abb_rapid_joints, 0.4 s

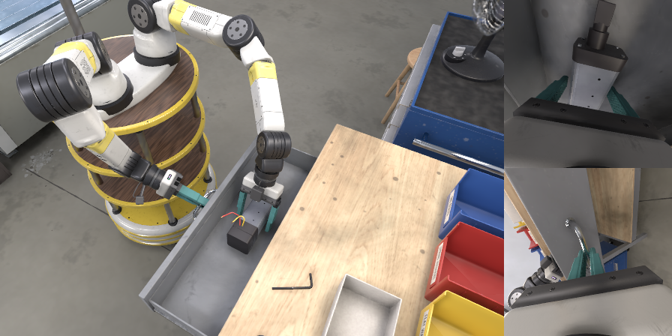R joints 40 55 1 139 138 71 75, 544 -269 795, 87 19 -45, -46 1 -89, 11. L joints -3 82 49 58 133 -50 133, 701 -234 772, 0 -40 -92, 100 0 0, 89. Camera 938 -680 1676, -30 54 -79, 88 48 0
T_ROB_R: MoveAbsJ [40.1,54.9,1.0,138.7,137.7,71.2,74.8], vmax, fine, tool0;
T_ROB_R: g_MoveTo 11.5;
T_ROB_L: MoveAbsJ [-2.6,82.5,49.1,58.5,133.1,-50.4,132.9], vmax, fine, tool0;
T_ROB_L: g_MoveTo 88.9;

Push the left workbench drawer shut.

T_ROB_R: MoveAbsJ [39.9,54.6,0.8,138.9,137.7,71.0,74.5], vmax, fine, tool0;
T_ROB_R: g_MoveTo 0.0;
T_ROB_L: MoveAbsJ [-2.2,82.0,49.2,59.2,133.2,-50.5,133.0], vmax, fine, tool0;
T_ROB_L: g_MoveTo 91.9;
